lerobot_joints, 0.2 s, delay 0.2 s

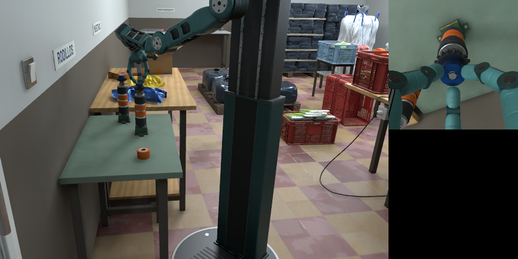R joints 87 58 45 -41 -104 -93, 42 -568 279, 0 0 -100, 100 -6 0, 26, tips 0 -22 153, 18 10 152, -18 11 152. Torso joints 766. Base. Camera 1015 725 636, -68 -64 -36, -69 73 2
{"j1.pos": 86.8, "j2.pos": 57.7, "j3.pos": 44.9, "j4.pos": -40.9, "j5.pos": -103.6, "j6.pos": -93.0, "grip.pos": 17, "thumb_x.pos": 0.0, "thumb_y.pos": -21.8, "thumb_z.pos": 153.1, "index_x.pos": 17.6, "index_y.pos": 10.2, "index_z.pos": 152.0, "middle_x.pos": -18.2, "middle_y.pos": 10.5, "middle_z.pos": 152.2, "t1.pos": 765.6, "forward.pos": 0.0, "left.pos": 0.0, "turn_left.pos": 0.0}

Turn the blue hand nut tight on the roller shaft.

{"j1.pos": 86.5, "j2.pos": 54.4, "j3.pos": 52.5, "j4.pos": -41.2, "j5.pos": -100.7, "j6.pos": -103.3, "grip.pos": 16, "thumb_x.pos": 0.0, "thumb_y.pos": -21.2, "thumb_z.pos": 152.7, "index_x.pos": 17.3, "index_y.pos": 10.0, "index_z.pos": 153.0, "middle_x.pos": -17.6, "middle_y.pos": 10.7, "middle_z.pos": 152.0, "t1.pos": 765.9, "forward.pos": 0.0, "left.pos": 0.0, "turn_left.pos": 0.0}
